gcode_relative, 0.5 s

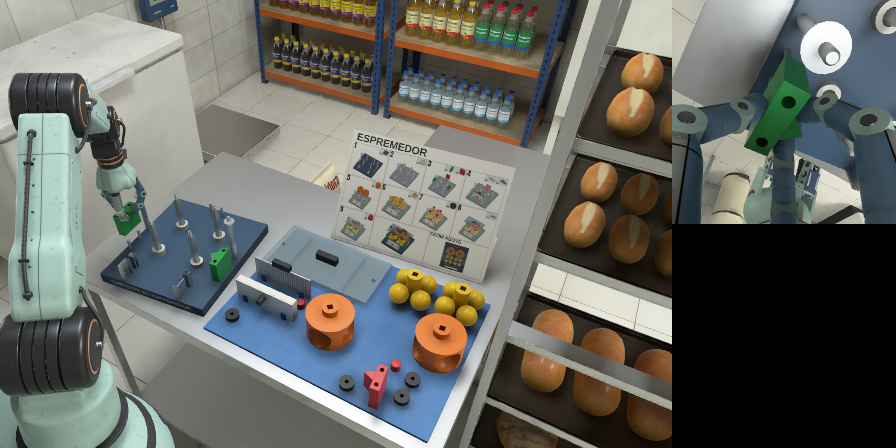R 414 373 145, 0 0 -100, 12 -99 0, 20, tips 0 -22 146, 14 8 144, -14 8 144. Base. Camera -236 -592 1022, 65 37 -66, 50 -87 1

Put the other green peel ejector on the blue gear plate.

G91 G1 X0.2 Y1.6 Z-12.6 A0.0 B0.0 C0.0 S5.4
M100 (index) 1.1 -0.1 1.1
M100 (middle) -1.0 -0.1 1.0
